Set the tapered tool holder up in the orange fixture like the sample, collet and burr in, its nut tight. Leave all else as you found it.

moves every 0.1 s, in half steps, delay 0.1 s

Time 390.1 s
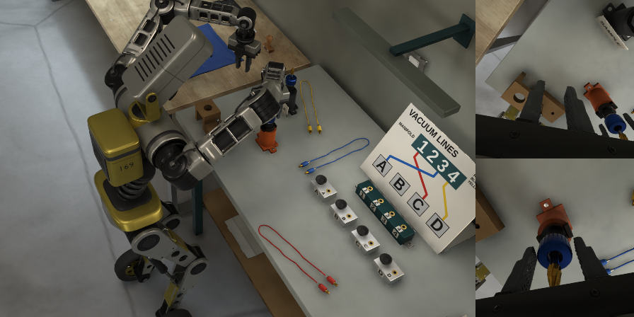C549 R544846607500600500596500528052e529769540 L520826651500600500586500449028e449772663

R500500500500432500500e506508497
R500500500500404500500
R500500500500396500500
R500500500500394500500
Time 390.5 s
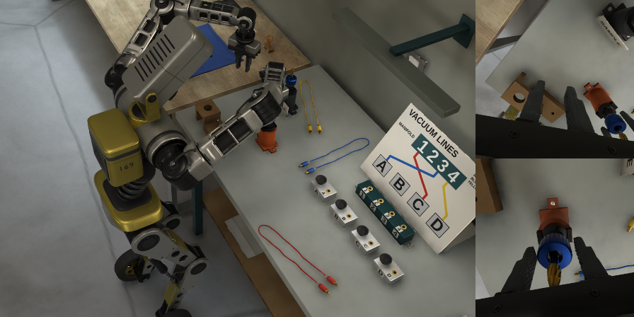C549 R544846607500600500568500574052e531771539 L520826651500600500586500449028e449772663

R501500498500394500500
R500502500500396500500
R500500500500396500500
R500500500500394500500
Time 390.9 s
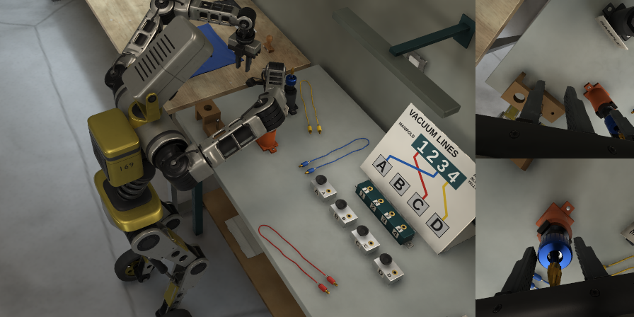C549 R544846607500600500494500600052e534776537 L520826651500600500586500449028e449772663

R500500500500394500500e506510497
R500500500500394500500
R500500500500396500500
R500502500502396501500
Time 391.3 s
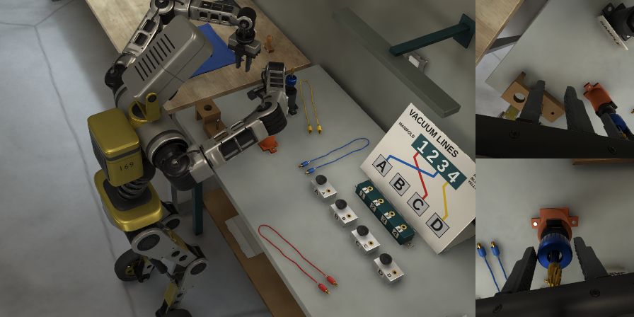C549 R544846607500600500423500564052e536779537 L520826651500600500586500449028e449772663

R500500500502394501500
R500500500500394500500
R499500502500394500500
R500500500500396500500
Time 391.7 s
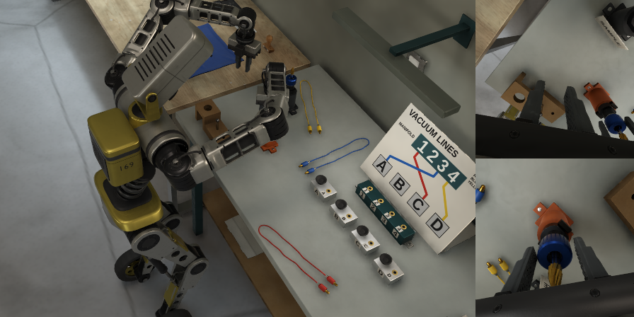C549 R544846607500600500400500498052e537782536 L520826651500600500586500449028e449772663

R501500498500396500500e502506496
R500500500500394500500
R500500500500394500500
R500500500500394500500
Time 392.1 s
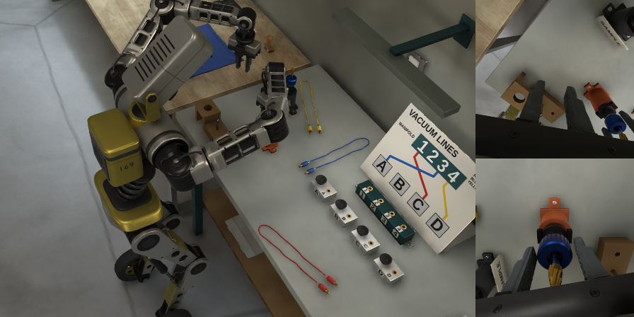C549 R544846607500600500432500427052e538784536 L520826651500600500586500449028e449772663

R500500500502394501500
R500500500502396501500
R500502500500396500500
R499500502500418500500
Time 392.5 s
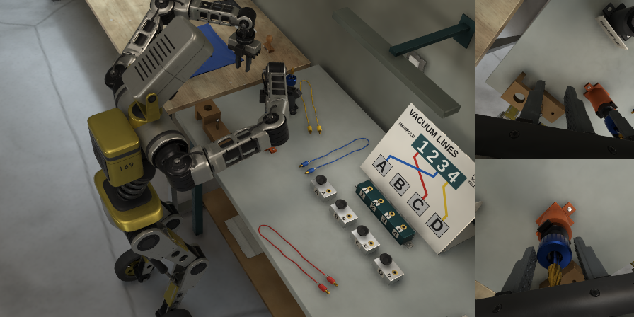C549 R544846607500600500506500400052e539787535 L520826651500600500586500449028e449772663

R499500502500462500500
R500500500
hold
R500500500500500500460
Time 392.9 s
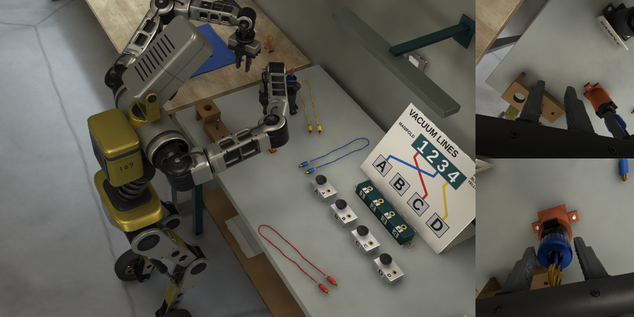C549 R544846607500600500542500409052e539788535 L520826651500600500586500449028e449772663

R500500500500500500460
R500500500500500500460
hold
R500500500500524500500e497490501
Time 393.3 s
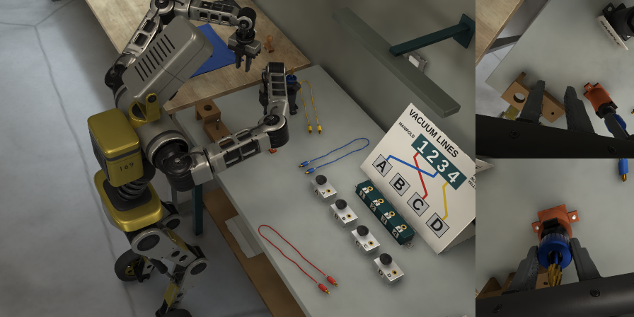C549 R544846607500600500542500409042e539788535 L520826651500600500586500449028e449772663

R500500500500568500500
R500500500500596500500
R500500500500604500500
R500500500498606499500
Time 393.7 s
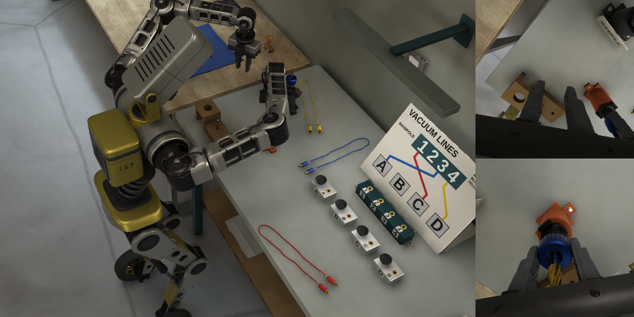C549 R544846607500600500480500402042e538786535 L520826651500600500586500449028e449772663

R500500500498606499500
R500500500500604500500
R500500500500604500500e495484502
R500500500499606502500
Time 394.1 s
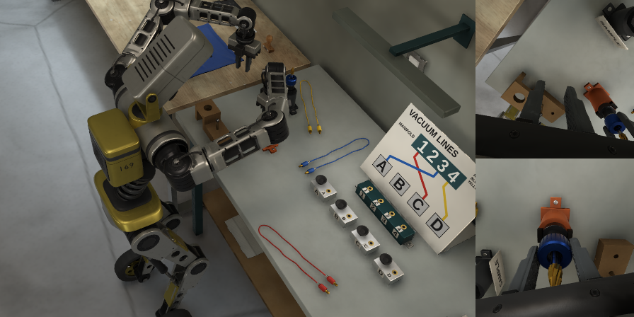C549 R544846607500600501421500439042e538784536 L520826651500600500586500449028e449772663

R500500500499606502500
R500500500500606500500
R500500500500606500500
R500500500499606502500
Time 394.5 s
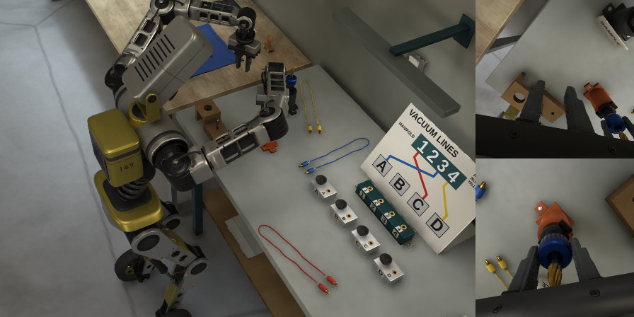C549 R544846607500600500401500515042e537781536 L520826651500600500586500449028e449772663

R500500500499606502500e493484505
R500500500500606500500
R500500500500604500500
R500500500500604500500
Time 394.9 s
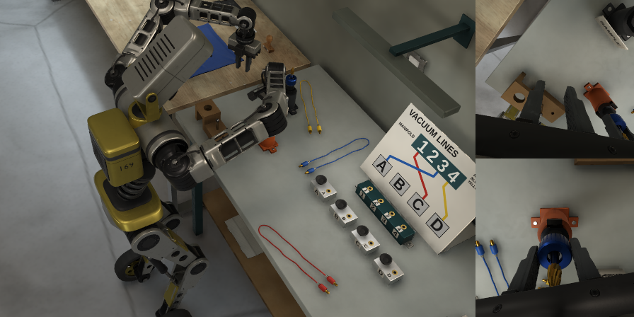C549 R544846607500600500443500582042e535778537 L520826651500600500586500449028e449772663

R500500500500606500500
R500500500500606500500e487480507
R500500500500606500500
R500500500500606500500
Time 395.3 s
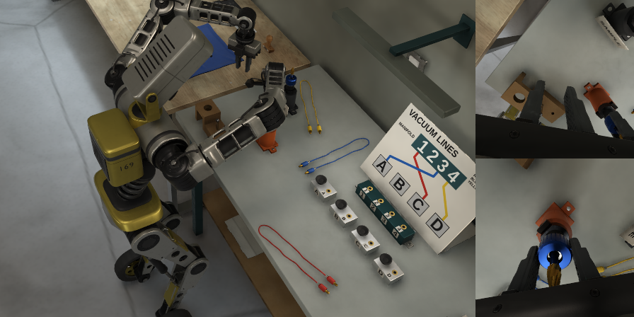C549 R544846607500600500520500598042e533774538 L520826651500600500586500449028e449772663

R500500500500606500500
R500500500500606500500
R500500500500604500500
R500500500500580500500
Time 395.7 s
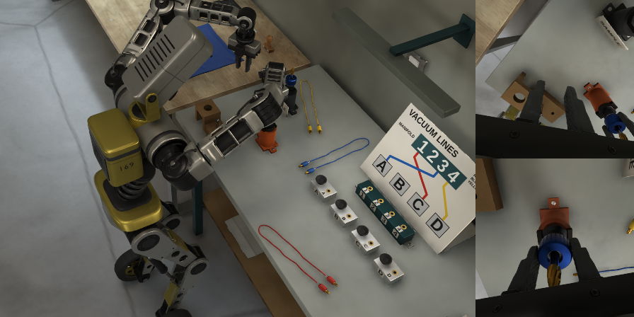C549 R544846607500600500590500544042e530770540 L520826651500600500586500449028e449772663

R500500500500538500500
hold
hold
R500500500500500500514
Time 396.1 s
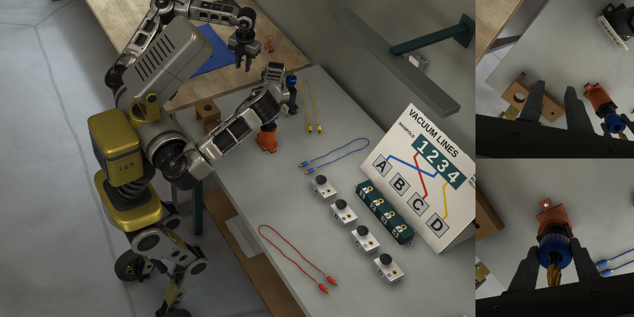C549 R544846607500600500596500529042e529769540 L520826651500600500586500449028e449772663

R500500500500500500510
hold
hold
R500500500500492500500
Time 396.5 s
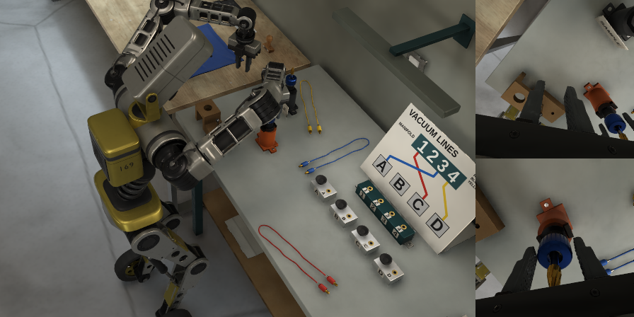C549 R544846607500600500596500528052e529769540 L520826651500600500586500449028e449772663

R500500500500456500500
R500500500500416500500
R501500498500398500500e511512492
R500500500502394501500
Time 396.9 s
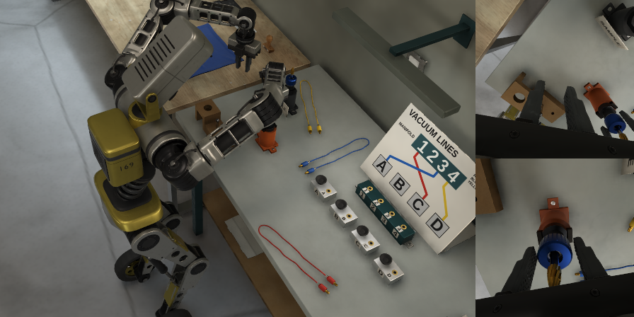C549 R544846607500600500568500574052e531772539 L520826651500600500586500449028e449772663

R500500500502394501500
R500502500500394500500
R500500500500396500500
R500500500500396500500
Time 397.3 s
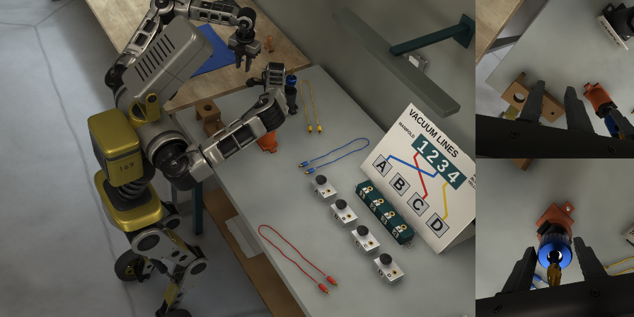C549 R544846607499600500493500600052e534776538 L520826651500600500586500449028e449772663

R500500500501394498500
R500502500501394498500
R500500500500396500500e505510494
R500500500500396500500
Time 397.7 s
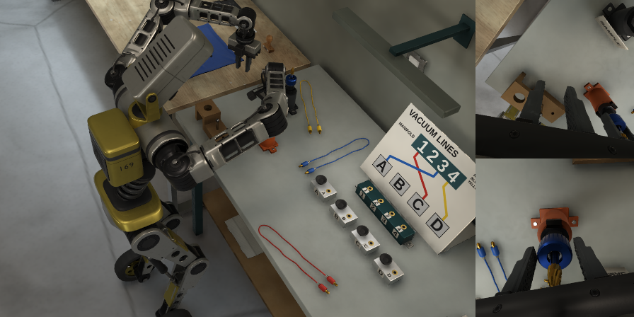C549 R544847607500600500430500571052e535778537 L520826651500600500586500449028e449772663

R500500500500394500500
R500500500500394500500
R500500500500394500500
R500500500500394500500
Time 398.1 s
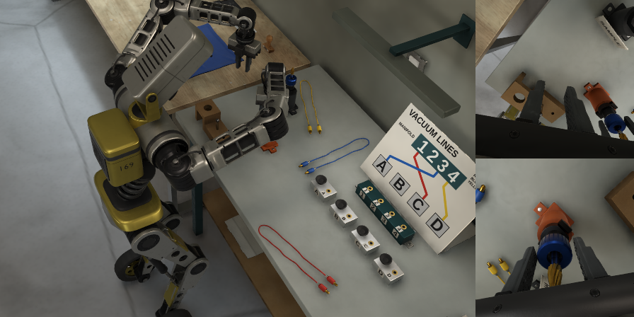C549 R544846607500600500401500488052e537782536 L520826651500600500586500449028e449772663

R500500500500396500500e503508499
R500500500500396500500
R500500500500394500500
R500500500500394500500
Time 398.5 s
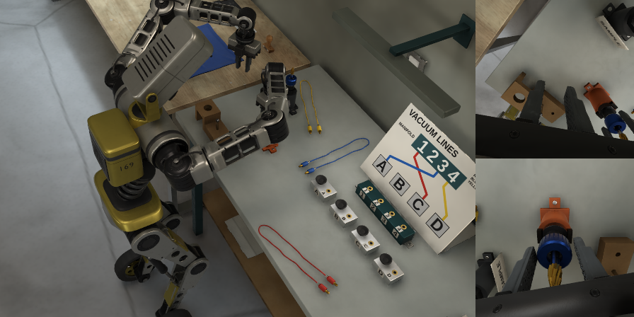C549 R544846607500600500432500427052e538784536 L520826651500600500586500449028e449772663

R500500500500394500500
R500500500500394500500
R500502500500396500500
R500500500500402500500e501504503
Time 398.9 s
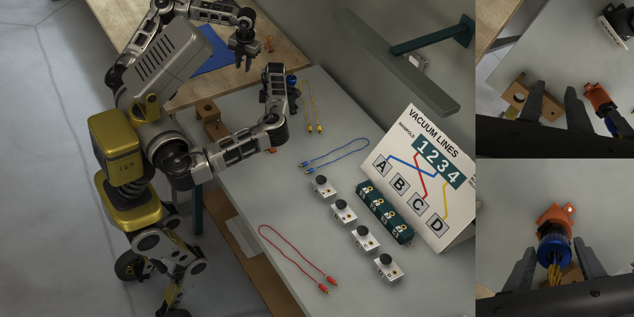C549 R544846607500600500516500401052e539787535 L520826651500600500586500449028e449772663

R500500500500440500500
R499500502500480500500
hold
R500500500500500500460
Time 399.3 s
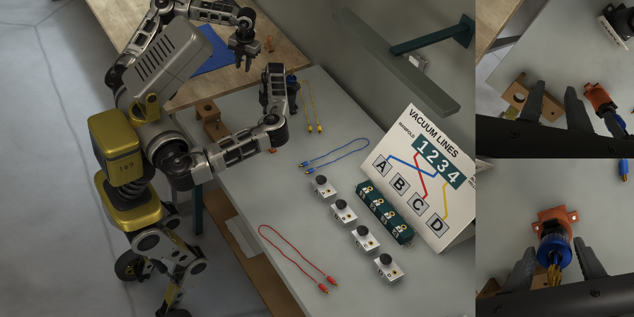C549 R544846607500600500542500409052e539787535 L520826651500600500586500449028e449772663

R500500500500500500460
R500500500500500500460
R500500500500500500490
R500500500500508500490
R500500500500546500490
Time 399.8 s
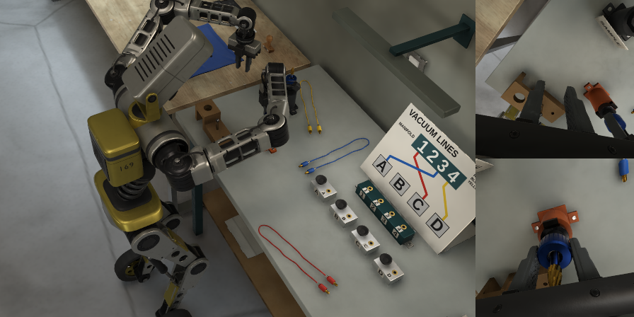C549 R544846607500600500543500409041e539787535 L520826651500600500586500449028e449772663

R500500500500586500500
R500500500500602500500
R500500500499604502500
R500500500499606502500e496486500
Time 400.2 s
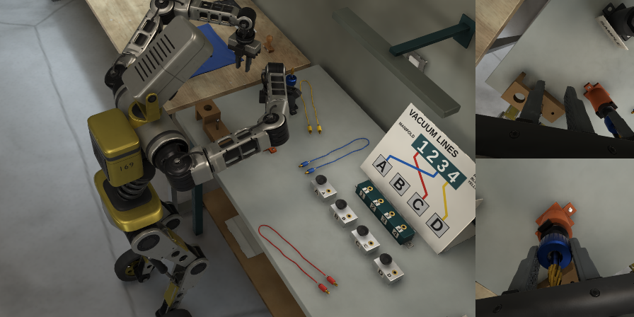C549 R544847607500600500490500401041e538786535 L520826651500600500586500449028e449772663

R500500500500606500500
R500500500500606500500
R500500500499606502500
R500500500499604502500
